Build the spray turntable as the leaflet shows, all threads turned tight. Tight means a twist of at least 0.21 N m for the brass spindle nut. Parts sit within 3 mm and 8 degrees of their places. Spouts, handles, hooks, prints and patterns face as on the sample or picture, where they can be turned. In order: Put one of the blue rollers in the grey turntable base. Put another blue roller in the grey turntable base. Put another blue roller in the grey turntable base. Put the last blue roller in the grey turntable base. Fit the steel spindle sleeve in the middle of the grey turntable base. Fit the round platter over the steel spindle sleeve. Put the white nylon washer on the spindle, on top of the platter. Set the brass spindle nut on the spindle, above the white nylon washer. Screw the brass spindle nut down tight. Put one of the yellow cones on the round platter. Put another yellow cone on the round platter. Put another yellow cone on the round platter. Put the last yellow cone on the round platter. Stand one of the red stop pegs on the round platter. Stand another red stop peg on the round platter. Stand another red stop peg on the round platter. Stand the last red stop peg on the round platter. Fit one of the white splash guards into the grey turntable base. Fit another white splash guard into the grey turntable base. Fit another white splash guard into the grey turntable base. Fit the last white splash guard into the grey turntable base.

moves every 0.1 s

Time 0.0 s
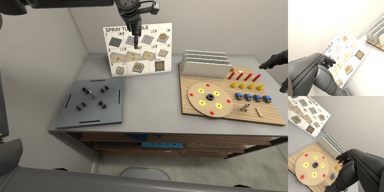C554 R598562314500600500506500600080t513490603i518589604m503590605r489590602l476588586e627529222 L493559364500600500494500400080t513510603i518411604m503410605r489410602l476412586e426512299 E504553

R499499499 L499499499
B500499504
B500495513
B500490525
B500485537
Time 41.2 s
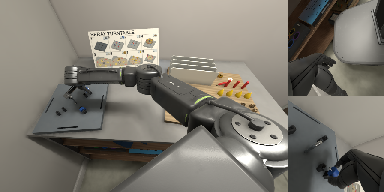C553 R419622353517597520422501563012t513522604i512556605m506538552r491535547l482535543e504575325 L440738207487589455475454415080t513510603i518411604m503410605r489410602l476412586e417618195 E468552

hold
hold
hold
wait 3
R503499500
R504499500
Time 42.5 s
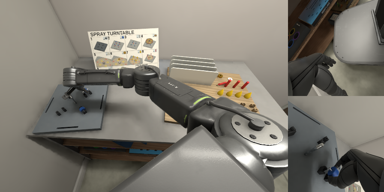C553 R417623353517597520423500563012t513522604i512556605m506538552r491535547l482535543e503575324 L440738207487589455475454415080t513510603i518411604m503410605r489410602l476412586e416618195 E468552

R502511499
R502510499
R501508499
R501506499
R501504500
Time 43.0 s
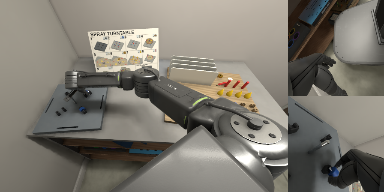C553 R417627353517597519423501564012t513522604i512556605m506538552r491535547l482535543e503577323 L440738207487589455475453415080t513510603i518411604m503410605r489410602l476412586e416618195 E468552

R502503501
R502502501
R502502500
R502503499
R501503499
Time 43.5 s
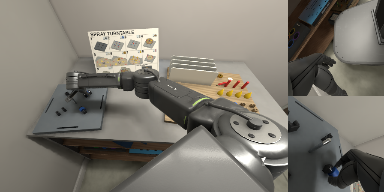C553 R417628353517597519423501564012t513522604i512556605m506538552r491535547l482535543e503578323 L440738207487589455475453415080t513510603i518411604m503410605r489410602l476412586e416618195 E468552

Rt500512497r500501500
R501501499
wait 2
R502499500t500509498i501491498
Rt500503499i500497499
Rt500499500i500501500
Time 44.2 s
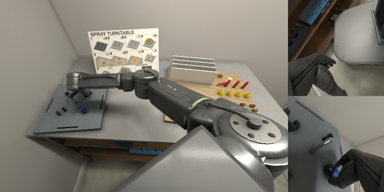C553 R417629353517597519423501564013t512521604i512556605m506538552r492536547l482535543e503578323 L440738207487589455475453415080t513510603i518411604m503410605r489410602l476412586e416618195 E468552

R501498500t500499500i500501500
Rt500498500i500501500
R501496499t500498500i500502500
R501488499t500495500i500505500m500500502r500499501l500499501
R504479500m500499505r500500503l500500502
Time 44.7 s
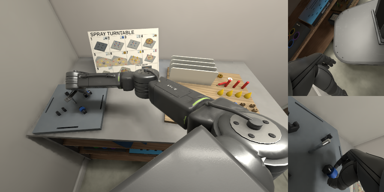C553 R417627353517597519423501564019t512517605i512561605m506537553r492536548l482535543e503577323 L440738207487589455475454415080t513510603i518411604m503410605r489410602l476412586e416618195 E468552

R518475501501499500500m500498506r500498505l500498504
R534475503501497500500t501499500m500499506r500499503l500499502
R553481505500496500500m499500505r500498503l501498503e555493528
R565486505500495500500r500499503l501499503e567488529
R572491504499495500500e574487525
